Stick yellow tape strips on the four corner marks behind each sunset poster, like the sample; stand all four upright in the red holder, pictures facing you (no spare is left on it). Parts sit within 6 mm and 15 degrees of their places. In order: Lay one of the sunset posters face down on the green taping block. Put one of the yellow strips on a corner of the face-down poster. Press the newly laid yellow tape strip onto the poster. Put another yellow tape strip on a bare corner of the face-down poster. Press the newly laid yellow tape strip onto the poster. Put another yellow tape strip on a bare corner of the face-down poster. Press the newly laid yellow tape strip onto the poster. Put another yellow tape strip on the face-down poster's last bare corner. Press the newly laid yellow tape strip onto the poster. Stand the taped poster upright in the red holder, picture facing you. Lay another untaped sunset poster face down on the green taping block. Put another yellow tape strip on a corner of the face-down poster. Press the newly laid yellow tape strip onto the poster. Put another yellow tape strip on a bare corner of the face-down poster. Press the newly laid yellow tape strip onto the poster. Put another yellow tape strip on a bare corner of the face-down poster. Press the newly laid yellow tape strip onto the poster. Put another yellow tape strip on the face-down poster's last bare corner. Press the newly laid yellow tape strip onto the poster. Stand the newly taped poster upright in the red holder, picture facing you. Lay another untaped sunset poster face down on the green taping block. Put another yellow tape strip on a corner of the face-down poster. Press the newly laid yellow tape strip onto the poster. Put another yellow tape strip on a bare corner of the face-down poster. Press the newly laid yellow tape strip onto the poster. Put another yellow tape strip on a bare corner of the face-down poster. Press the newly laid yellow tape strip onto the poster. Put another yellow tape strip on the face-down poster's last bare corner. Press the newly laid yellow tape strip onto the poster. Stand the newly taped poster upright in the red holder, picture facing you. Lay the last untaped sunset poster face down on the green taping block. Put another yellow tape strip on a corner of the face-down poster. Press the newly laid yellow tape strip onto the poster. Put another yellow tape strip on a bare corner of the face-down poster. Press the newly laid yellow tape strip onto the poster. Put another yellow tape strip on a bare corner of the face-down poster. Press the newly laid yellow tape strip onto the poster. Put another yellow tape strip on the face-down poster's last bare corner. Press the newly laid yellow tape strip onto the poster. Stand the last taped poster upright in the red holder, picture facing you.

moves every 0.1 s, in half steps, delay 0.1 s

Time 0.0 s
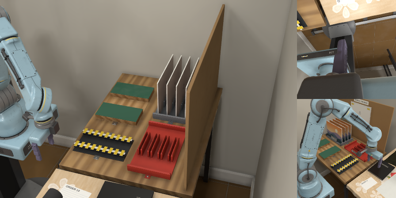C536 R400724492500600500469500405072e357626544

hold
R500494500
R500480500e500482500
R500464500e500464500
R500454500e498456501
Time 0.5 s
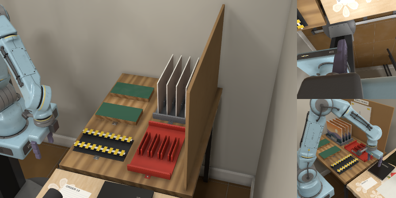C536 R400719492500600500469500405072e357622544

R500454500e497458502
R500456500e498458501
R500462500e502460499
R500470500e505462497
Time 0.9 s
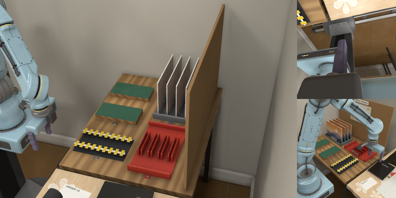C536 R400709492500600500469500405072e357613545

R500486500e505476497
hold
hold
hold
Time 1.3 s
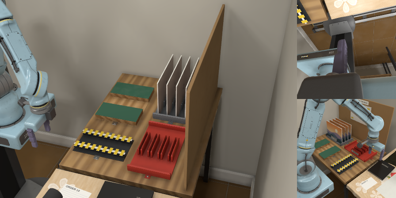C536 R400708492500600500469500405072e358610544

hold
hold
B500508500
B500521500
B500536500
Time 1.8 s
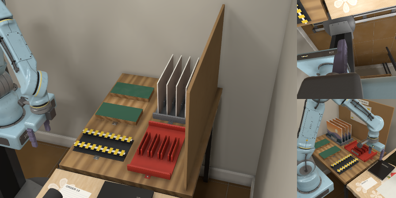C536 R400707494500600500469500405072e359610548

B500547500
B500552499
B500549499
B500541500
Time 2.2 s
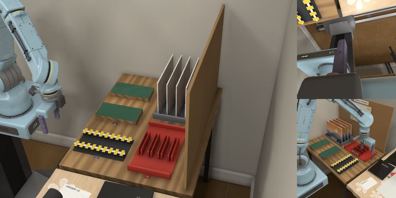C536 R406707514500600500469500405072e365610568

B500529500
B500513500
hold
hold
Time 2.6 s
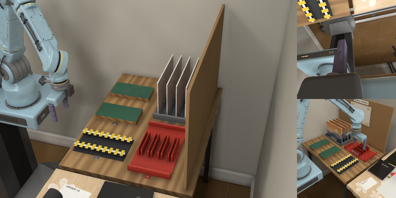C536 R410707524500600500469500405072e367610576

hold
hold
hold
R516504518500492500460
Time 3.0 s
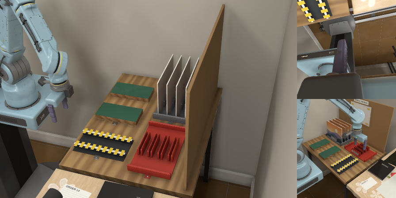C536 R409707523500600500469500405072e367610575

R535510542500484500460
R555516562500476500460
R566520576500468500461
R571520583500466500500
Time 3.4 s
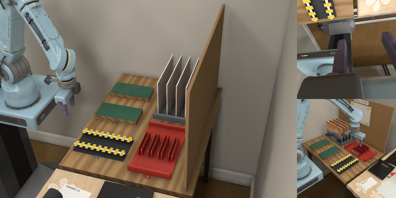C536 R418710533500600500483500401038e371611578

R573520584500466500500
R573520584500466500500
R573522584500466500500
R573520584502466499500
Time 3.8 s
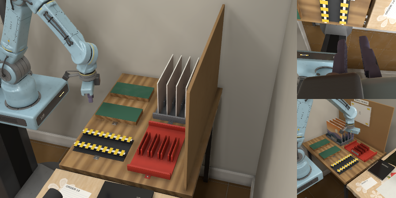C536 R435714552499600500510500400020e380613582

R572520582502466499500
R572520582500466500500
R572522585499468498500
R572522585501466497500
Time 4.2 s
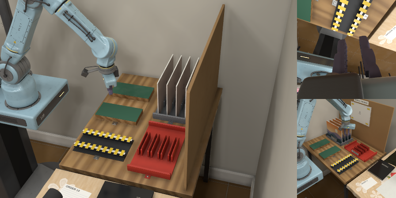C536 R451719570499600500535500406020e390618586

R572520582502466499500
R573520584500466500500
R572522582500466500500
R572520585500466500500
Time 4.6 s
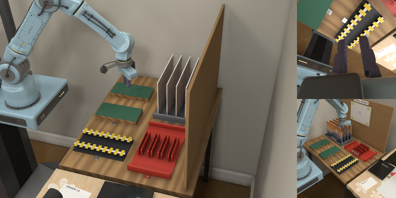C536 R467724589499600500558500419020e402626591

R573520584500468500500
R572520582501468497500
R570522582501466497500
R570522582500466500500
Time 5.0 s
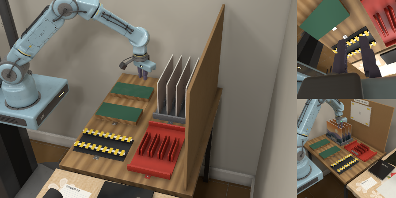C536 R483728607500600500577500436020e415638598

R573522584500466500500
R573522584500466500500
R569520580502468499500
R557516566502474499500
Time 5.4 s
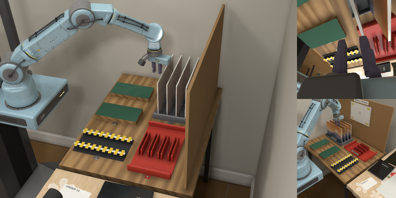C536 R499733626499600500591501458020e427655608

R541512547500480500500
R523506526499490498500
hold
R501498497502500499500
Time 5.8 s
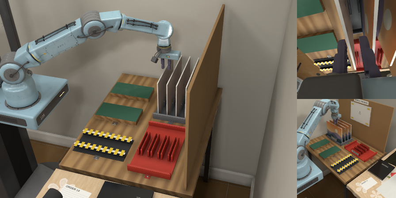C536 R506735634500600499595500470020e430664613

hold
R500500500
R498504501
R494522501
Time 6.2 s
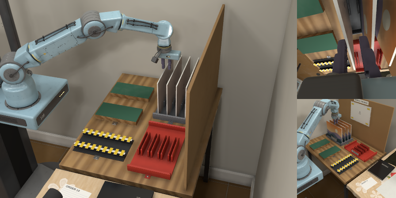C536 R506735634500600500595500470020e430664612

R489540502
R494544501
R500538500500500500480
R502522499
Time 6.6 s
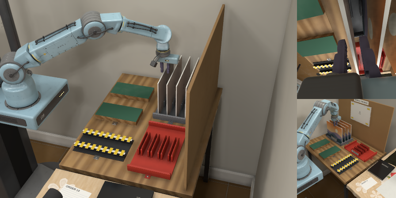C536 R505743634500600500595500470020e431666612

hold
R500500500
hold
hold
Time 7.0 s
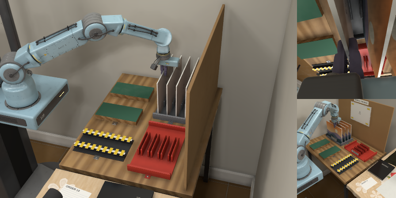C536 R505745634500600500595500470004e432667612

hold
Re498498515
Re494498525
Re494498525
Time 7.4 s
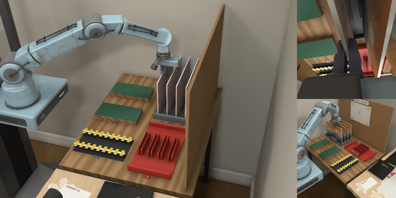C536 R505745634500600500595500470004e431666615

Re494498525
Re495500526
Re494502525
Re496504524
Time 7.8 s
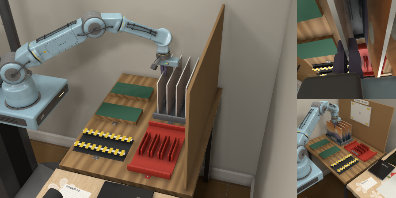C536 R505745634500600500595500469004e430666620

R498488501
R497466502499500498500
R489448505497500492500
R478442507496500486500
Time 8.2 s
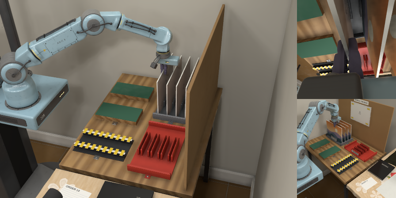C536 R505740634501600500595499469004e427661622

R466456507496498482500
R456482501498498478500
R450498498500498474500
R441504497502498473500
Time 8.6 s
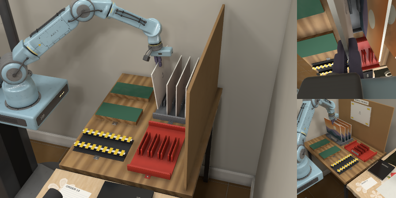C536 R496733635517599498594483471004e415644624

R435506498501498471500
R433510499502496468500
R431514498499496465500
R431518498497496464500
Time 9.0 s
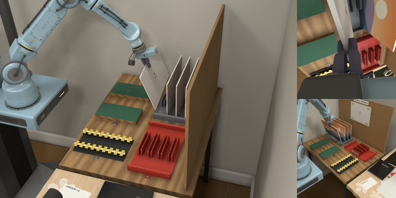C536 R482735635539592500588462472004e401631627

R429524504495496465500
R432528505495496465500
R435534505495496465500e464522586
R436536507492498465500e473538592
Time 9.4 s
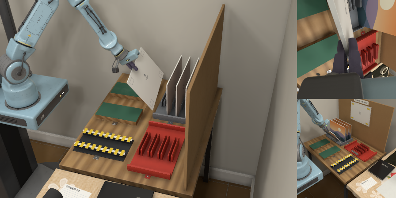C536 R467740636562578499576439476004e391632643

R439540508489500464500
R440544509487500464500
R442548513486502462500
R446552512484504463500
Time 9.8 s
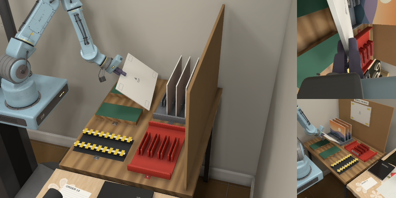C536 R453749637581558493556420481004e385648668

R452554513485506465500
R454558512485508465500
R460560511486510466500
R463562509486512466500
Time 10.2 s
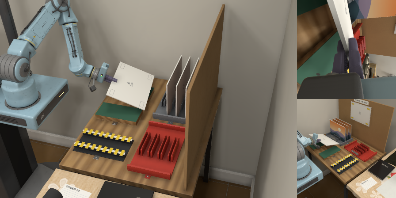C536 R442761640593533484532406490004e370681691

R465564508486514466500
R466562507487514468500
R474554504490512473500
R480538503493508481500
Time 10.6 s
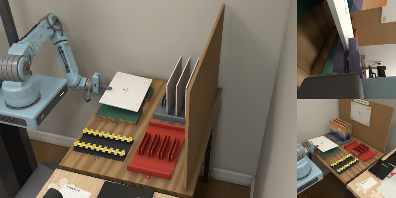C536 R435774642596507473507400498004e352711698

R491520501496506490500
R497504499498502497500
hold
hold
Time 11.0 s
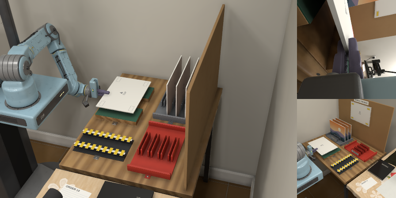C536 R433778642595500470500400501004e350716698

R500514500
R500530500
R500530500
R500522500500500500514
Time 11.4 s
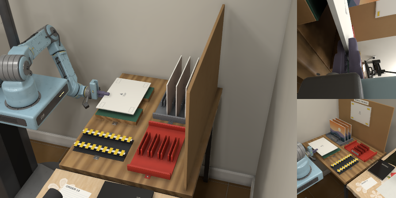C536 R433782642595500470500400500004e350720697

R500512500
hold
hold
hold
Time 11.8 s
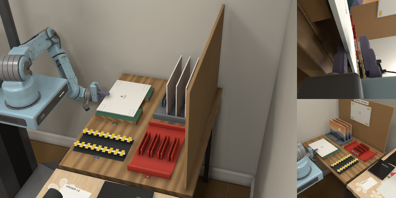C536 R433784642595500470500400500020e350721697

hold
R486506504e506492501
R470510509503502501524e501488502
R456500513507506503500e499462506
R452486513513510506500e504434507
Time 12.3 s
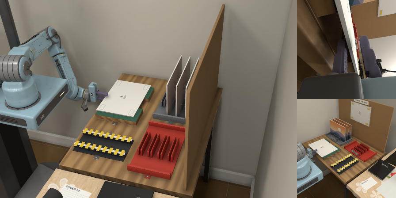C536 R429785643595501469501400499026e350717697

R471476506521516511500e512418504
R492468498525520513500
R501466494527522514500
R502466492528522515500
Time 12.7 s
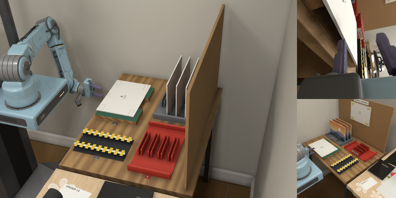C536 R424779644590514458507402482044e356698697

R502470477528522515500
R502476461528522515500
R503482444528522515500
R506486430527522514500
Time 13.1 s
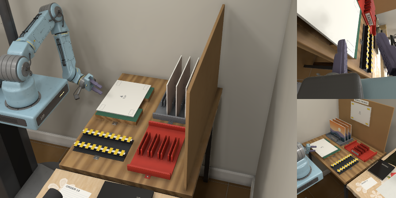C536 R424773638579535449514410459044e368679691

R508488422527524514500
R505488417528524515500
R505490417528522515500e600440422
R505490417528522515500e603440405
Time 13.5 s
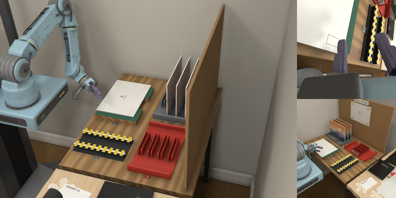C536 R425771620564554446514422439044e388666677

R506490419527522514500e597440390
R504490420527522514500e590440376
R510492418528522515500
R518496418528522515500
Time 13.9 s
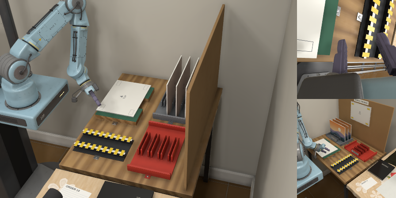C536 R426769602549571450509438422044e408653650

R524500417528522515500
R529504418528522515500
R535508419527522514500
R542512420527522514500
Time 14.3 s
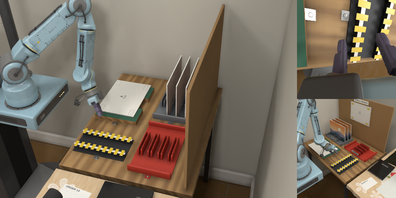C536 R432769584532586460501458409044e418645618

R550516417528522515500
R554518417528522515500
R557520417528522515500
R558522419528522515500
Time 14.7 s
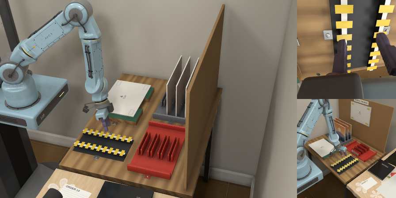C536 R443773566516596475488477403044e421646592

R559520421527522514500
R555520426527522514500
R546516438524518511500
R534512456517512508500
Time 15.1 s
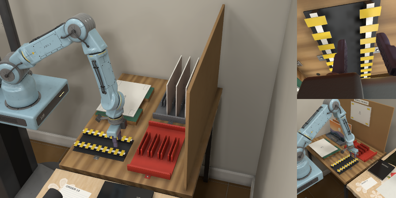C536 R455778549503600494474495404044e425656575

R517506478509508504500
R506502491
hold
hold
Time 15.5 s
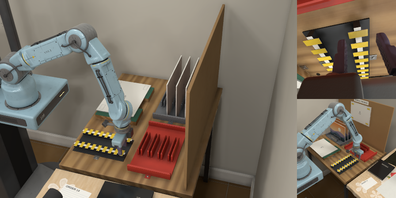C536 R459779545500600500469500405044e425658571

R495516503
R492530503
R494530501
R497524499
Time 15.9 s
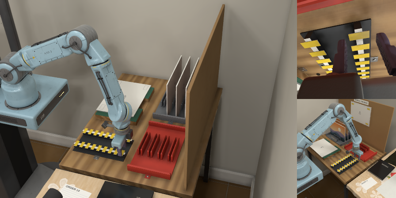C536 R458783545500600500469500405044e426661570

R499514498
hold
R499500498
R499500498500500500487
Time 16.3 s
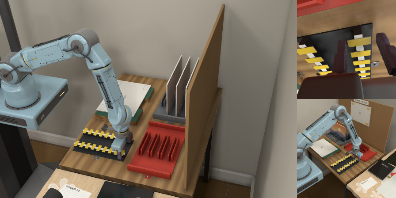C536 R458785545500600500469500405044e427663569

hold
hold
hold
R500496504500500500496
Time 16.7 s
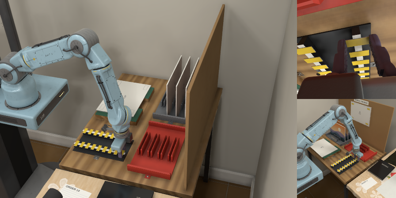C536 R457785544500600500469500405034e427663569

R500476504
R502458511
R510460546
R517476581e505478572
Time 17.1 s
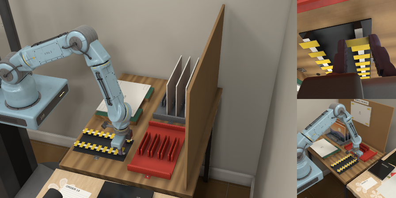C536 R458779547500600500469500405033e425657574

R521490602
R522496607
R521500605
R522500607
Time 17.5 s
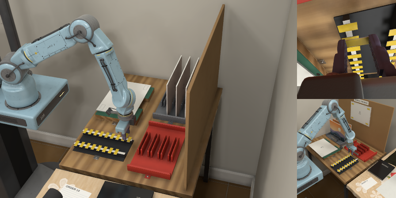C536 R462777569500600500469500405033e427656592

R520500608
R520500603
R521500605
R522500607
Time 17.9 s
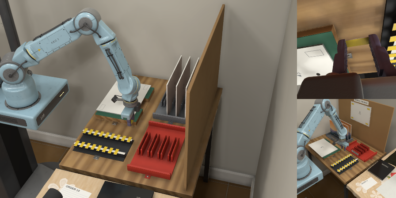C536 R467777592500600500469500405033e427657610

R522498607
R519500606
R521500605
R521500605e485524578
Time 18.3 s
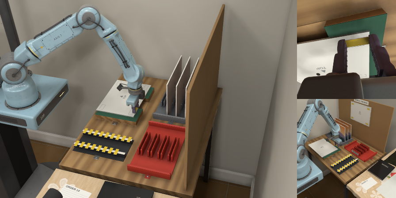C536 R471777615500600500469500405033e425660627

R522500607
R521500605
R521500605
R521500605
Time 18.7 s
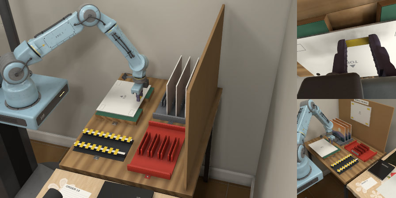C536 R476777639500600500469500405033e421666643

R520500603
R520498601
R515500585
R511500559
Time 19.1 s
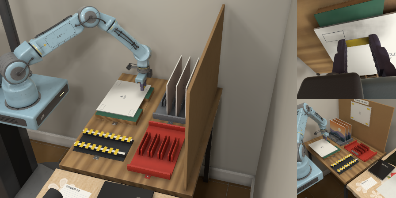C536 R481776661500600499469499405033e418675653

R507500531
hold
hold
hold
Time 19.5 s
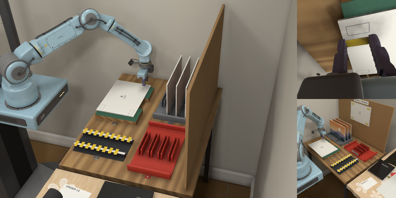C536 R482777667500600500469500405033e418677654

hold
hold
hold
R501500497
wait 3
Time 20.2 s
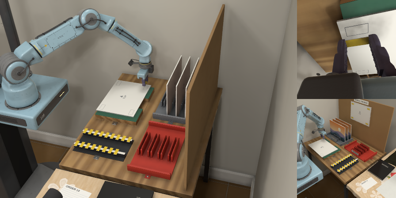C536 R482777667500600500469500405033e418677654

R500512500
R501524497500502500500
R502528496
R502522499
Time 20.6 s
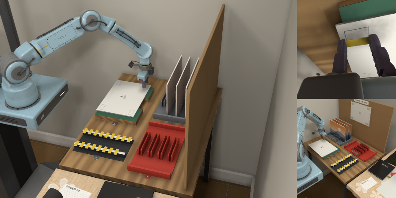C536 R482781666500600500468500405033e419679654

R500514500
R500506500500500500510
R500502500500500500505
hold
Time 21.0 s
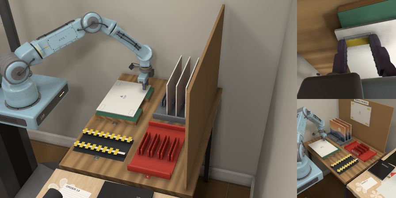C536 R482783666500600500468500405038e419681654

hold
R500500500500500500506
R500494500
R499490498
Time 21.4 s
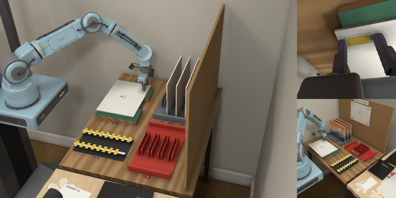C536 R482782666500600500468500405044e419681654

R493492481
R488498462
R494502471
R498508489
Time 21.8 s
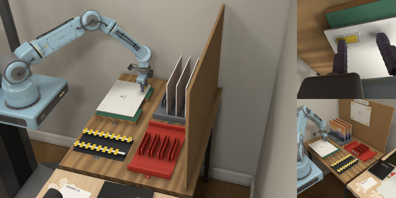C536 R481781661500600500468500405044e419677652

R498516501
R500520500
R500518500
hold
